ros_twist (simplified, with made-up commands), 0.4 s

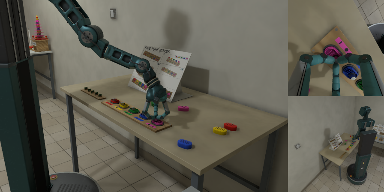R 567 -105 27, 0 -1 -100, -87 49 -1, 10, tips 0 -13 136, 11 7 136, -11 7 136. Base. Camera 552 -1157 495, -4 95 -32, 100 4 0

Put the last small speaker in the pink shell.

twist: {linear: {x: 0.000, y: 0.000, z: -0.007}, angular: {x: 0.00, y: 0.00, z: 0.00}}
gripper: {position: 0.000}
thumb: {thumb_x: 0.000, thumb_y: 0.000, thumb_z: 0.000}
index: {index_x: 0.000, index_y: 0.000, index_z: 0.000}
middle: {middle_x: 0.000, middle_y: 0.000, middle_z: 0.000}
cmd_vel: {linear: {x: 0.000, y: 0.000}, angular: {z: 0.000}}
